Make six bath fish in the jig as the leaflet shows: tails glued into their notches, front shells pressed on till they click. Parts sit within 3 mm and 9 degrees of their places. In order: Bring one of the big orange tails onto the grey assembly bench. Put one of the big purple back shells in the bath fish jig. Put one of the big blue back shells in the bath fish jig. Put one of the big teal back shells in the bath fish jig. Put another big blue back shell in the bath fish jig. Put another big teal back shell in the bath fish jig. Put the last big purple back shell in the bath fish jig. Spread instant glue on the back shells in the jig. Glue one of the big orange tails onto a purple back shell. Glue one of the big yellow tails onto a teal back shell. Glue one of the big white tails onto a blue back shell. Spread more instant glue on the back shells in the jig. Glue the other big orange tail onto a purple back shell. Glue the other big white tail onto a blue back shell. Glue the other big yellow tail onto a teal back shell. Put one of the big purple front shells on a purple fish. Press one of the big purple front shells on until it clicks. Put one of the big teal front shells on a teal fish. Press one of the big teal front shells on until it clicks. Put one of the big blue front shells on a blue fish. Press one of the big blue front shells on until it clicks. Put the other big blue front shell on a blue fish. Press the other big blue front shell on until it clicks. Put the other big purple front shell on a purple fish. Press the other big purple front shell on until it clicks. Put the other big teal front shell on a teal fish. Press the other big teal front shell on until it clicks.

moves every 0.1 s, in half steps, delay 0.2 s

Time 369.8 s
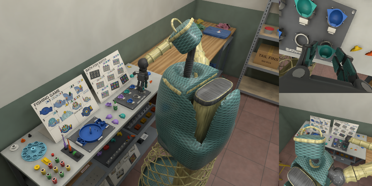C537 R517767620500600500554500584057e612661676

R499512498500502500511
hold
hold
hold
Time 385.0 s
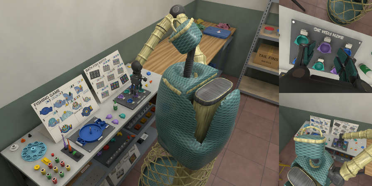C537 R505759602500600500446500416062e576619649

R429454432e439482460
R427490435e419496462
R441510445e425506469
R462514464e445508479
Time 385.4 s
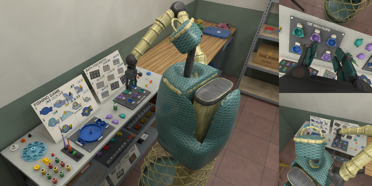C537 R493744591500600500446500416056e575612642

R478514477e467508489
R488508489
hold
hold
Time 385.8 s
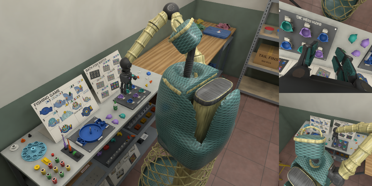C537 R486747584501600500446500416056e562613637

hold
hold
hold
Re505522524
Re510544547
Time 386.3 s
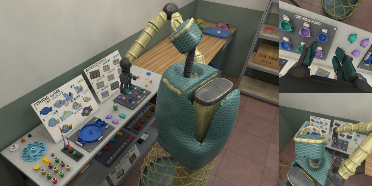C537 R486747584500600500446500416056e562613637

Re510554553
Re512558551
Re511560549
Re508562546
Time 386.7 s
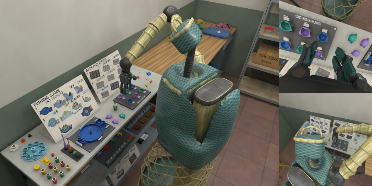C537 R486747584500600500446500416056e563621645

Re507562544
Re509566541
Re508568539
Re507568537
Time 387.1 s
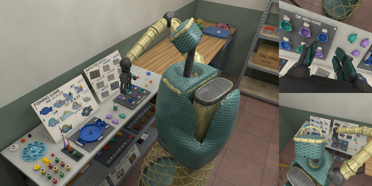C537 R485747584500600500446500416056e565634655

Re506568534
R502502499e505570530
Re504570526
R500502500e501572523
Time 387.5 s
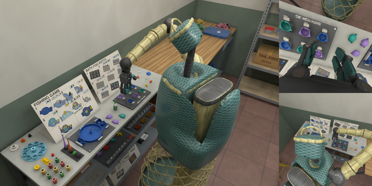C537 R485747584500600500446500416056e567650663

Re500572521
Re502548514
hold
hold
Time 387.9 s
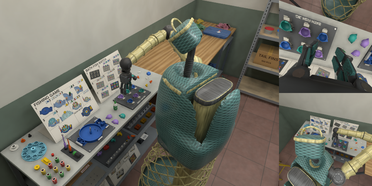C537 R485747584500600500446500416056e568665669

hold
hold
R494492487504500505500
R489484472507500510500
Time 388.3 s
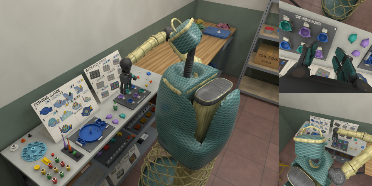C537 R486747584500600500446500416056e568668669

R483482457514500519500e467474481
R475484447518500526500e451470471
R473490441521500533500e442464462
R473500439522500537500e433464454
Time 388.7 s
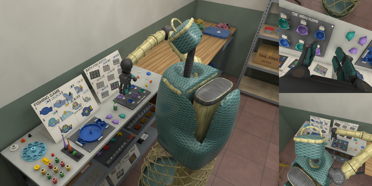C537 R483745578492599506446500416056e563664666

R476514444525500538500e423478448
R479528454525500538500e418496446
R483546465524500537500e419512450
R488558476521498533500e424528450
